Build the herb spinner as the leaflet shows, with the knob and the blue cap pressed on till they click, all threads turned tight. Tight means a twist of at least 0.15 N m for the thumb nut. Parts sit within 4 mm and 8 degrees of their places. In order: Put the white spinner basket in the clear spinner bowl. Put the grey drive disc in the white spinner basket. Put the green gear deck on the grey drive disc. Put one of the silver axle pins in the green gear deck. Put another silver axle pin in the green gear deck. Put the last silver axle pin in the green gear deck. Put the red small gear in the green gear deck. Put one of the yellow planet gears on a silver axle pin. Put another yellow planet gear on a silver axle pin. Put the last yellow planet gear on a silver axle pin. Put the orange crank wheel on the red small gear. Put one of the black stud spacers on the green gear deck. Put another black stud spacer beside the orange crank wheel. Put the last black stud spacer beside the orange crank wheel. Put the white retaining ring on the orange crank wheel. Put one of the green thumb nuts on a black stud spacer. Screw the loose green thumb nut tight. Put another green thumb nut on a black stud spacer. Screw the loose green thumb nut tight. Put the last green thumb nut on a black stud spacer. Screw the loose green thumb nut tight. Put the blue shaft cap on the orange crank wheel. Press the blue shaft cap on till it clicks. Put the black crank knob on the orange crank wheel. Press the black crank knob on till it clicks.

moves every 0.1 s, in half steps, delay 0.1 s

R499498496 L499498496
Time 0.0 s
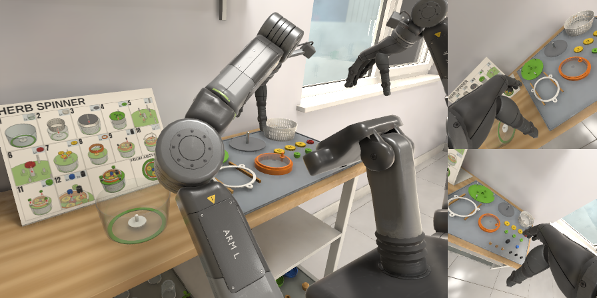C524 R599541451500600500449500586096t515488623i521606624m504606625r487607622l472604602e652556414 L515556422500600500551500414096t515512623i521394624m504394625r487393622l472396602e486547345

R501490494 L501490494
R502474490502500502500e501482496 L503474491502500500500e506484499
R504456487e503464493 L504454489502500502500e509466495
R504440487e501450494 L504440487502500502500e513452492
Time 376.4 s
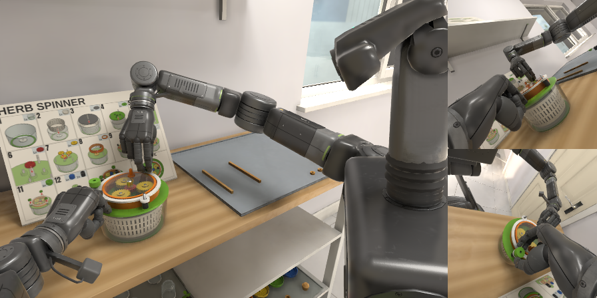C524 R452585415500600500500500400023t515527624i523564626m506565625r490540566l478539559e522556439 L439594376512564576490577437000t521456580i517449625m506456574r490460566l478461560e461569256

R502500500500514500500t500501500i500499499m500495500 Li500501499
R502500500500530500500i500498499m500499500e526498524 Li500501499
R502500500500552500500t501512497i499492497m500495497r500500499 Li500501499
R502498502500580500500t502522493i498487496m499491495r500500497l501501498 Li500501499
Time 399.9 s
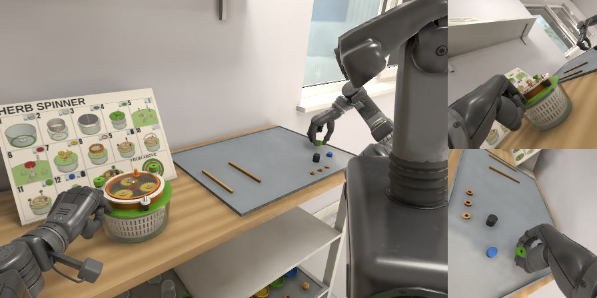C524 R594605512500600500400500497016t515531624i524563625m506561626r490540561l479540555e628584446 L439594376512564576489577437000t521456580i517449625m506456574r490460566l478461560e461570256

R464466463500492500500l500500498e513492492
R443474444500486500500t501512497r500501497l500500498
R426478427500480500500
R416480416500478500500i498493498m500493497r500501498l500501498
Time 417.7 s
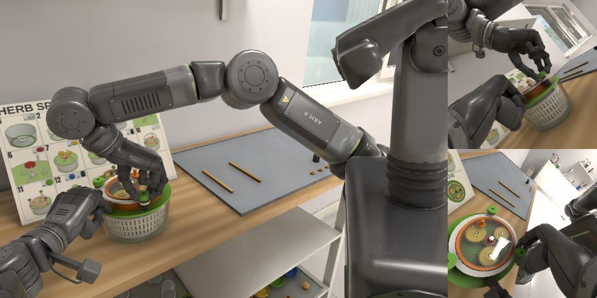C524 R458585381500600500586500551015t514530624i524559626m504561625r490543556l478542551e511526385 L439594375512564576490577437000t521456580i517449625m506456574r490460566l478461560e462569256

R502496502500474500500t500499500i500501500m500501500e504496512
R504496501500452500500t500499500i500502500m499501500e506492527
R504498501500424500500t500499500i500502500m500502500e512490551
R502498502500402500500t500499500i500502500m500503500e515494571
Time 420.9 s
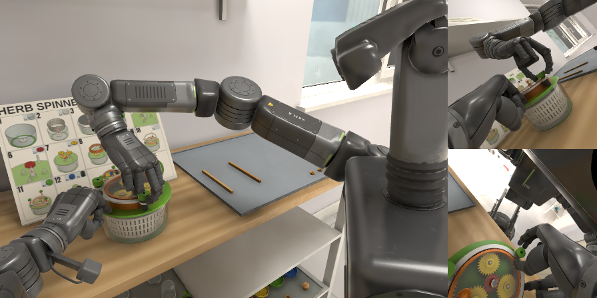C524 R458585381500600500586500449031t515524624i523570626m506570626r490540566l479539560e508540409 L439594375512564576489577437000t521456580i517449625m506456574r490460566l478461560e462569256

R502498502500494500500
hold
hold
R502500502
hold
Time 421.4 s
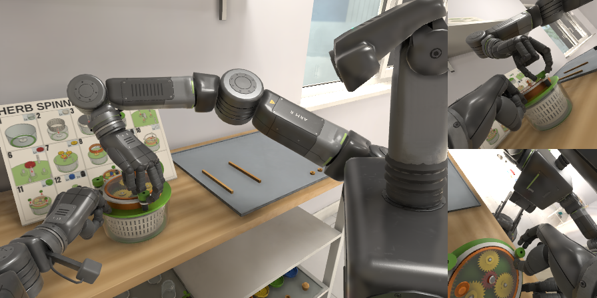C524 R458585381500600500587500451031t515524624i523570626m506570626r490540566l479539560e508539408 L439594375512564576490577437000t521456580i517449625m506456574r490460566l478461560e461570256

L502508502
Li500502499
hold
hold
hold
R502500500
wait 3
Rt500505500i500493500m500495500
R502498500500502500500
Rt500505500i500493499m500494500
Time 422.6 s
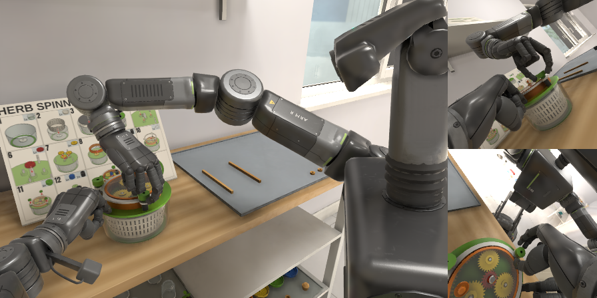C524 R458585381500600500587500451026t515526624i524567626m506567626r490540566l479539560e508539407 L439594375512564576490577437000t521456580i517449625m506456574r490460566l478461560e461570256

R502498500500504500500t500504500i500493499m500494500
R502500500500510500500t500504500i500498500m500494500e502510512
R502498502500516500500t500501500m500499500e501514520
R502500502500530500500t501512496i499493497m500495497r500501499l500500499 Li501503499
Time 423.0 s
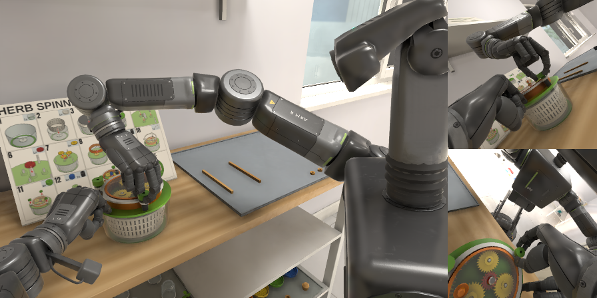C524 R458585380500600501584500446019t515529625i524563626m506562626r490540566l479539560e508540410 L439594375512564576490577437000t521456580i517449625m506456574r490460566l478461560e462570256

R500500502500550500500t502521493i498488496m499491495r500500497l501500497e517516554
R502500502498576500500t503522492i498488496m499489495e531524584 Le499506504
R502498502498598502500i498488496r500500497l501501497e549532606
R502496502500610502500t504523492i498487496m500490496r500500497
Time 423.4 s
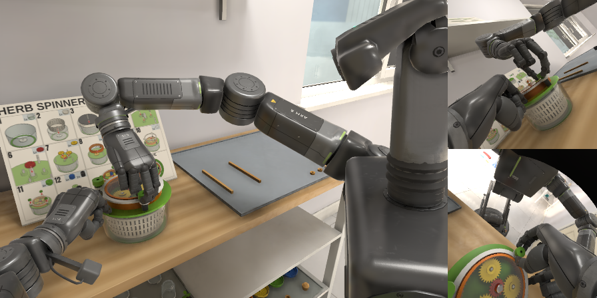C524 R458585380500600500557500418015t514531624i524562625m506561625r490540563l479539557e514544424 L439594375512564576490577437000t521456580i517449625m506456574r490460566l478461560e462570256

R502498502500616500500t504525491i497485495m500488495r500500497l500500498
R502498502498614500500t505528489i496484494m499486494r500500497l500500498 Li500502499
R502498502498612502500t505530488i496483494r500500497l500500498e580462556 L502508500i500502499
R502498500498612502500t506530488r500501497l500501498 Li500502499
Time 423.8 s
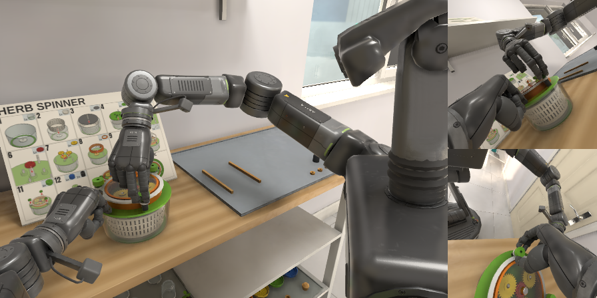C524 R458585381500600501492501400015t514531624i524562626m506560625r490540560l479540555e526543437 L439594375512564576490577437000t521456580i517450625m506456574r490460566l478461560e462570256

R502498500500610502500l500501498e570420505 Li500502499
R502498500500604500500 Li500502499
R502498500498600500500r500501499l500501499e548388446 Li500502499
R502498498498596500500t505527489i498484494m500489494l500501499 Li500502499
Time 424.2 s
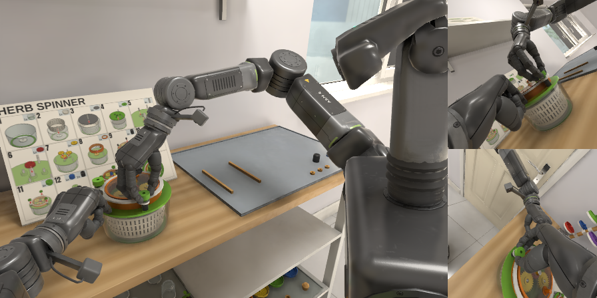C524 R458585381500600501426501433015t514531624i523562626m505560625r490541557l478541552e540529440 L439594376512564576490577437000t521456580i517450625m506456574r490460566l478461560e462570256

R502498498500594500500t505530487i498483493m500487493r499501499
R502498498502596500500i497483493r499501499e517390352
R500498500502598500500t505529488m500487494r500501499e504418356
R500496500502600500500r500502499e485460393 Li500501499
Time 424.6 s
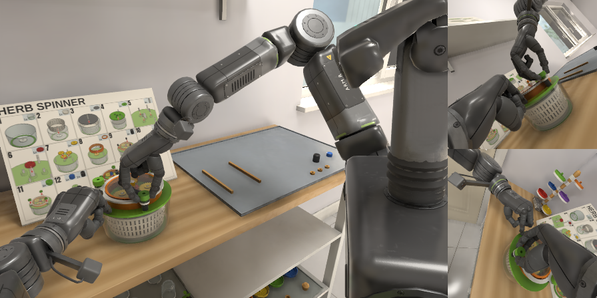C524 R458585381500600500400500492014t514532624i525561625m505560625r490542556l478542551e546506419 L439594376512564576490577437000t521456580i517450625m506456574r490460566l478461560e462570256

R500498500500606500500e464494435
R500498502500612502500t505526490i497484494m500488495e441518459
R500496502500612502500t505529488i497483493m500487494e425538475
R500498500500614500500e413556485
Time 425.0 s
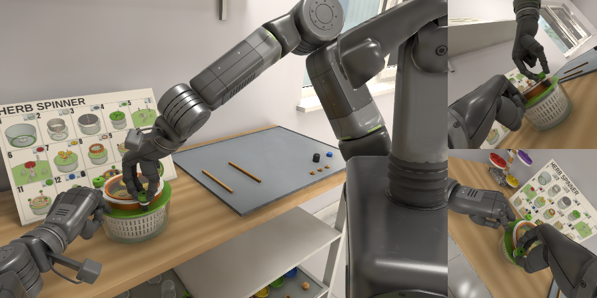C524 R458585381499600500426500567015t515531624i524562626m505560625r490543556l478542551e536504402 L439594375512564576490577437000t521456580i517449625m506456574r490460566l478461560e462570257

R500498500500614500500e405572490
R500496500500614498500e409578488
R502498502500614498500
R502498502500614498500e429574473
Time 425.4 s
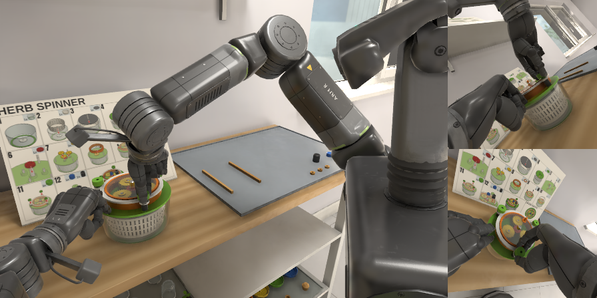C524 R458585380499600500485500599015t515531624i524562625m505560625r490543556l478542551e523515401 L439594375512564576490577437000t521456580i517449625m506456574r490460566l478461560e462570256

R502496502500614500500
R503500504498614498500e455550458
R504498501498602498500e476518435 Li500502499
R502498500500582498500e491506429 Li500502499
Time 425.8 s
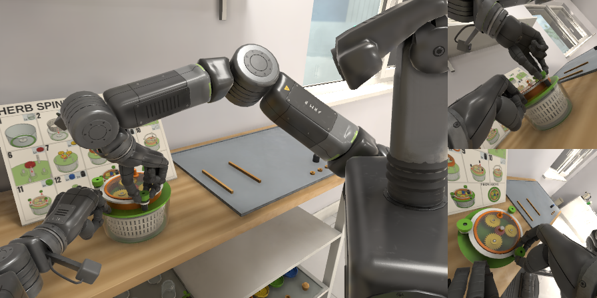C524 R458585381500600501567500575014t515531624i524562625m505560625r490543556l478542551e511526391 L439594375512564576490577437000t521456580i517449625m506456574r490460566l478461560e462570256

R502496500500552500500e496502446 Li500502499
Li500502499
Rt503525490i497484494m501490495 Li500502499
R502496502498500500500 Li500502499
